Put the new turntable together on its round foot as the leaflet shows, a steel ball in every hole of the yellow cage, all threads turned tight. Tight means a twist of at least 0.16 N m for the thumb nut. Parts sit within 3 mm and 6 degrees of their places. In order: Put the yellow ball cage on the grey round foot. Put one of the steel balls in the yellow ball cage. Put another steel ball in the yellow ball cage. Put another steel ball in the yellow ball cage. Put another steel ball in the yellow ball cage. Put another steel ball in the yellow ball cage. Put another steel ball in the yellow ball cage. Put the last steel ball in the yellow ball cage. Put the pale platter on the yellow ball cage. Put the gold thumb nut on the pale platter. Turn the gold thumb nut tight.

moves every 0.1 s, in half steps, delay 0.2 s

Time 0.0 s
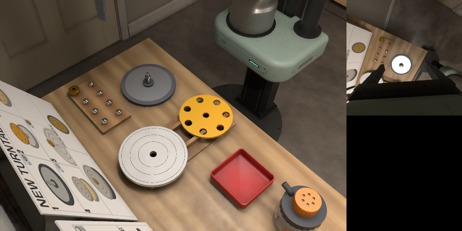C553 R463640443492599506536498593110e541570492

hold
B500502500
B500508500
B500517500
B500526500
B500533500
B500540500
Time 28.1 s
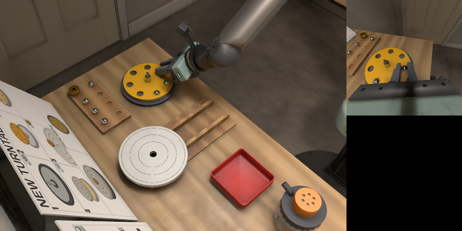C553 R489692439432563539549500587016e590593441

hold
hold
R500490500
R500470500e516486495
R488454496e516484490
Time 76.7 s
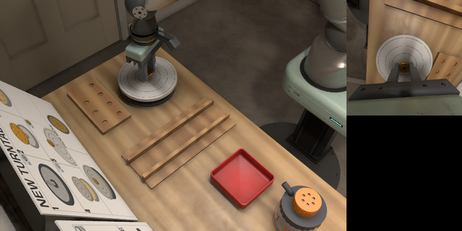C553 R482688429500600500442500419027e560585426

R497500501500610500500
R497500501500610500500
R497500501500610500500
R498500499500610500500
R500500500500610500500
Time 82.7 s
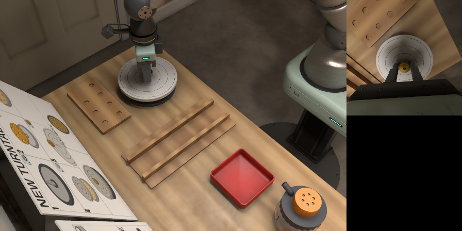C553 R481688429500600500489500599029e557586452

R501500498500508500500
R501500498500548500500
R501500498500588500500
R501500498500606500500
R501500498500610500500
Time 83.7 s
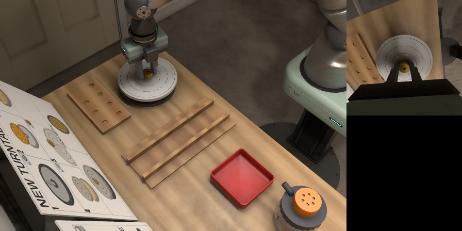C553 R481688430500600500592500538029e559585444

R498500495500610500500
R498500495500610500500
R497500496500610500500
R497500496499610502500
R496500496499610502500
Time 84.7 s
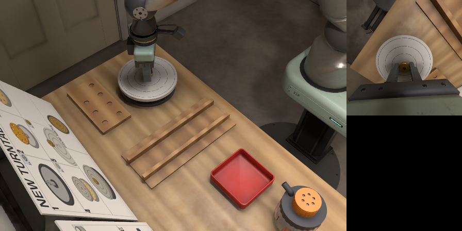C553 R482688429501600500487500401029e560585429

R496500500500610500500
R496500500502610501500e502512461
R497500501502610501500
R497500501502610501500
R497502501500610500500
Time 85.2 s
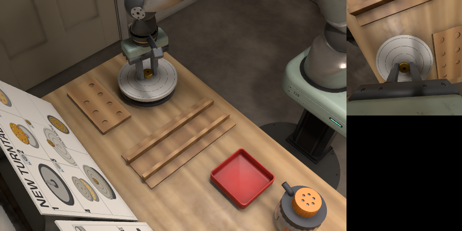C553 R482688429501600500408500461029e561587420

R497502501500610500500
R499502502502610501500
R499502502503610499500
R500502500501608498500
R500502500500608500500
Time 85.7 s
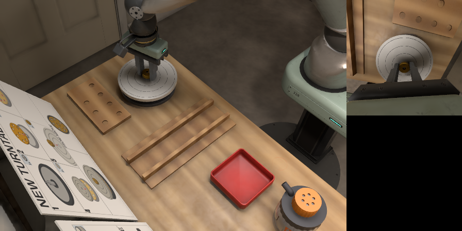C553 R481689429500600500421500561029e561591411

R500502500500608500500
R500502500500608500500
R501502498500598500500
R501502498500558500500
R501502498500520500500
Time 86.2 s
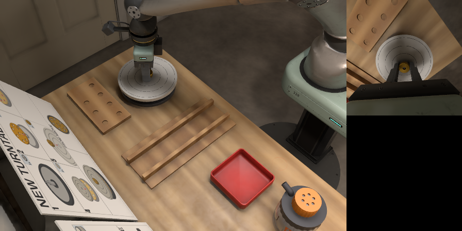C553 R481689429500600500511500599029e561596402

hold
hold
R501500498500498500510
R501500498500498500509
R500500500500492500500
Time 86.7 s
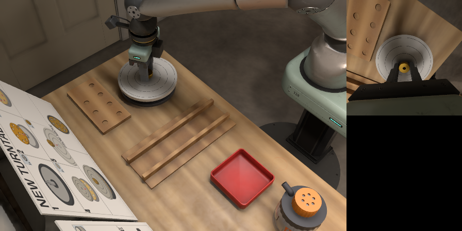C553 R481689429500600500528500596034e560598399

R500502500500454500500
R500500500500412500500
R500500500500394500500e501480530
R500500500500390500500
R500500500500392500500
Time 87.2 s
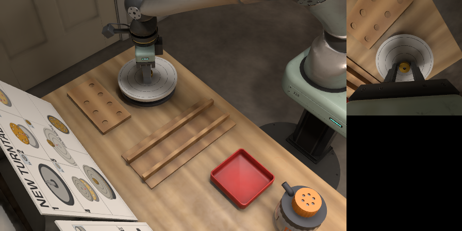C553 R481689429500600500483500599038e561596402

R499498502500392500500
R500500500500390500500
R500500500500392500500
R500498500500392500500
R500500500500392500500
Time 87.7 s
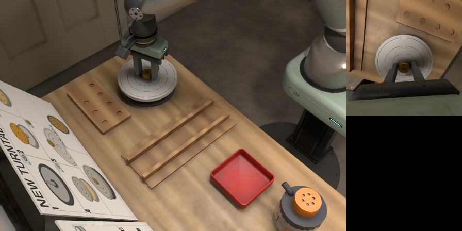C553 R481689429500600500406500535038e561591412

R500500500500392500500
R500500500498390499500
R500500500498390499500
R500500500500392500500
R501500498500392500500
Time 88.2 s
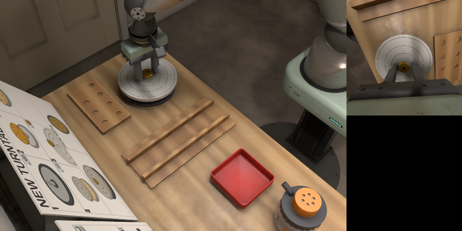C553 R481689429500600500423500437038e560587421

R500500500500392500500
R500500500500390500500
R500500500500390500500
R500500500500392500500
R500500500500392500500
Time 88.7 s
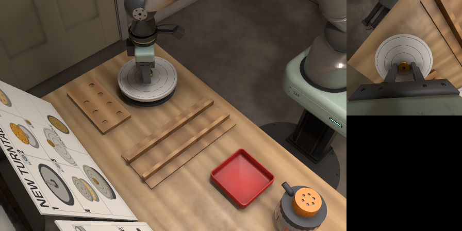C553 R481689429500600500516500401038e560585429

R500500500500392500500
R500500500500392500500
R500500500500392500500
R500500500500390500500
R500500500500390500500
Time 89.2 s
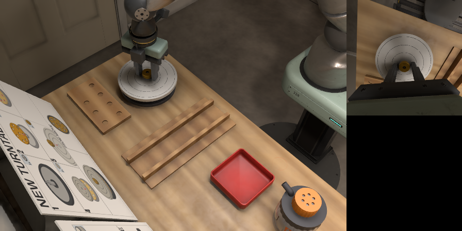C553 R481689429500600500593500464038e559585437

R500500500498392499500
R500500500498392499500
R500500500500392500500
R500500500499392502500
R500500500499390502500
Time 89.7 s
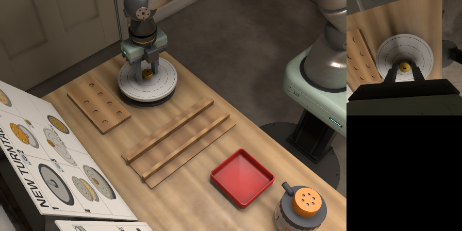C553 R481689429501600500578500562038e558585445

R499500502500392500500
R500500500500400500500
R500500500500438500500
R502500501500478500500
R500500500
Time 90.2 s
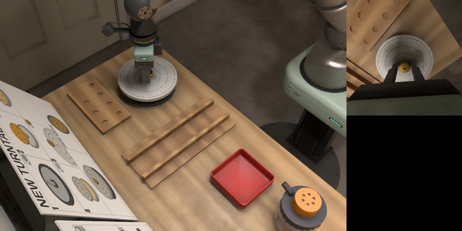C553 R481689429500600500493500600038e557586452

hold
R501500498500500500462
hold
hold
hold
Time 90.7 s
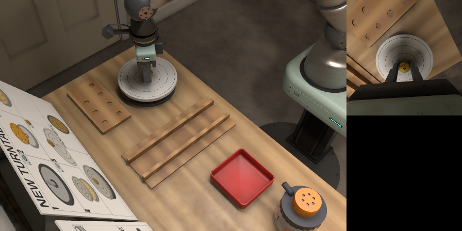C553 R481689429500600500488500599027e557586453

R500500500500508500500
R500500500500548500500
R500500500500588500500
R501500498500606500500
R501500498500610500500
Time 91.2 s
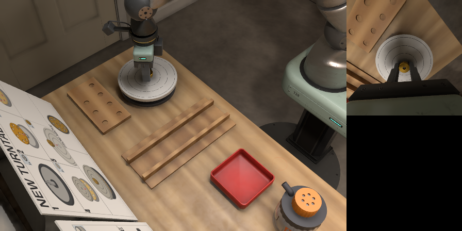C553 R481689429500600500513500599027e557586452

R499500497500610500500
R499500497500610500500
R499500497500608500500
R499500497500608500500
R499500497500610500500
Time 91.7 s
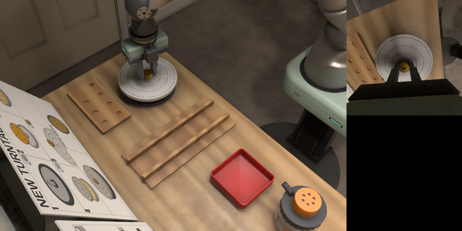C553 R481689430500600500592500538027e558585444

R499500497500610500500
R499500497500610500500
R497500496500610500500e502502465
R497500496500608500500
R497500496500608500500
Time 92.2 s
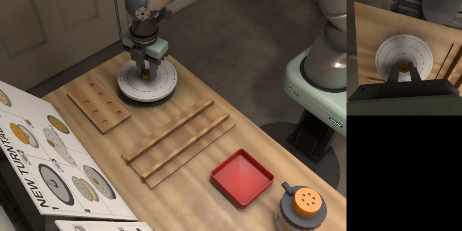C553 R482689430500600500579500439027e559585437

R496500498500610500500
R496500498500610500500
R496500498500610500500
R496500498500610500500
R496500498500608500500
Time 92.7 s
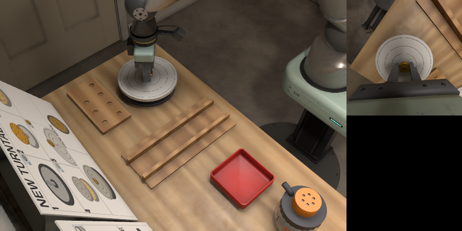C553 R482689429500600500487500401027e560585428

R496500498500608500500
R498500499500610500500
R497500501500610500500
R497502501500610500500
R497502501500610500500
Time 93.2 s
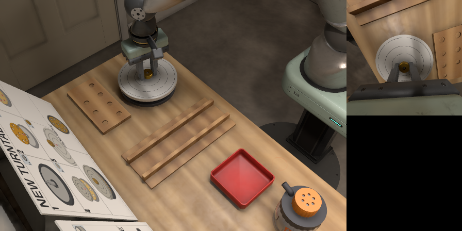C553 R482689429501600500408500462027e561587420

R498502499500610500500
R498502499500608500500
R500502500500602500500
R500502500500590500500e498518463
R500500500500556500500
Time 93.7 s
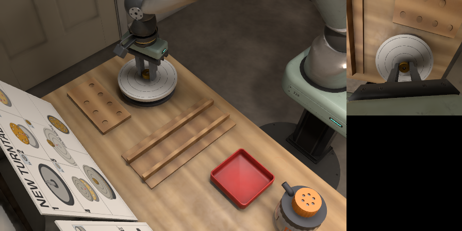C553 R481689429500600500420500560027e561591411

hold
hold
hold
R502500501501504498540
R502500501501504498540
R500500500500502500540
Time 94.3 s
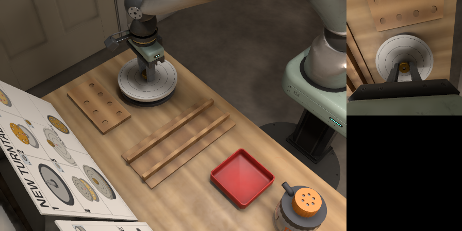C553 R481689429500600499443500582028e561593407

hold
hold
hold
R500490500
R500468500
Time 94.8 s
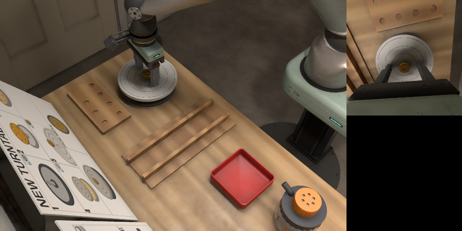C553 R481689429500600500444500583070e561593406

R508442502
R519424503
R537418507
R556422508
R560434510
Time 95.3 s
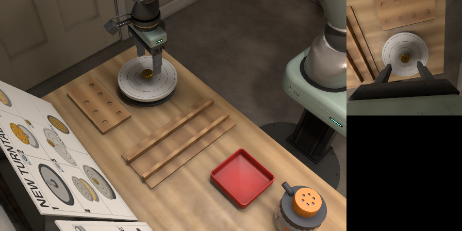C553 R484675430500600500444500583070e566588408

R547452508
R529472506
hold
hold
hold
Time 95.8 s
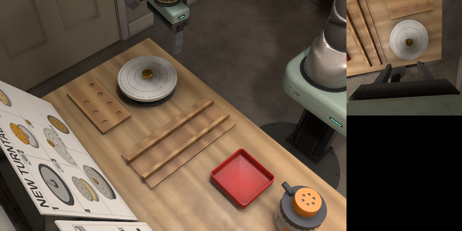C553 R496661432500600500444500583070e581578415

R500500500
hold
hold
hold
hold
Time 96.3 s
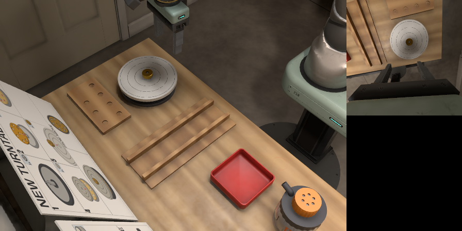C553 R496662432500600500444500583070e581578415

hold
hold
hold
hold
hold
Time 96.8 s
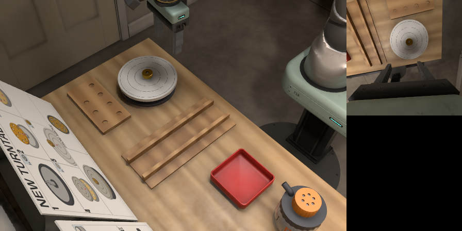C553 R496662432500600500444500583070e581578415

done
